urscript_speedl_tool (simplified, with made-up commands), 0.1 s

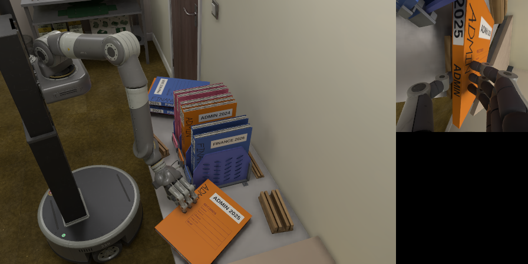R -41 1111 794, 56 67 -49, 50 -75 -44, 31, tips 0 -28 175, 30 26 178, 0 26 178, -30 25 178. Base. Camera 1181, 1 67 74, 100 -1 0

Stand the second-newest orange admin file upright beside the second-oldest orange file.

speedl(in_tool([-0.001, 0.220, -0.103, 0.27, 0.00, -0.01]), a=5)
rq_move(236)
set_thumb([0.000, 0.012, -0.001])
set_index([0.000, -0.014, -0.006])
set_middle([0.000, -0.013, -0.007])
set_ring([0.000, -0.012, 0.000])
set_base([0.000, 0.000, 0.00])
